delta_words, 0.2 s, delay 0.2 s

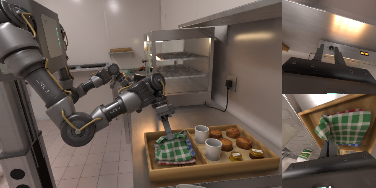R 86 353 570, 24 91 -35, 0 36 93, 4. L -66 334 1100, 59 81 5, -7 0 100, 33. Base. Camera 456, -2 30 95, 100 7 0

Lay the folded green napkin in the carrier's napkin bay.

R right 2 down 17 away 27 tipnear 6 cw 2 tipleft 3 close 4 L right 0 B500500500
